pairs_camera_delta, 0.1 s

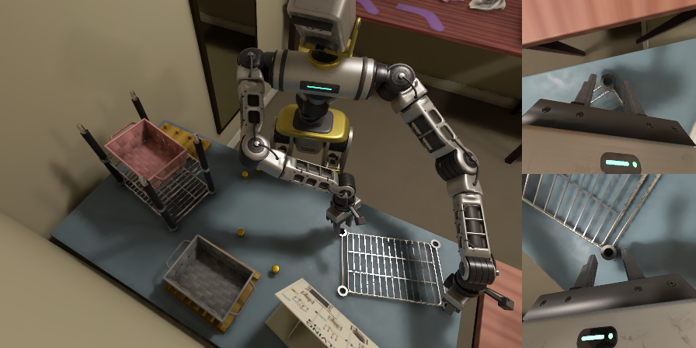R 283 185 1004, 17 72 67, -81 49 -33, 44. L 571 387 859, 18 71 68, -80 50 -32, 44. Base. Camera 986, -2 -57 -82

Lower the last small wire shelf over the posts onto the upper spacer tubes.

R: position x=+0 y=+10 z=+15 rotation rx=+0.0 ry=+0.0 rz=+0.0 | L: position x=+0 y=+10 z=+15 rotation rx=+0.1 ry=-0.1 rz=+0.5 | base forward=+0 left=+0 turn_left=+0.0
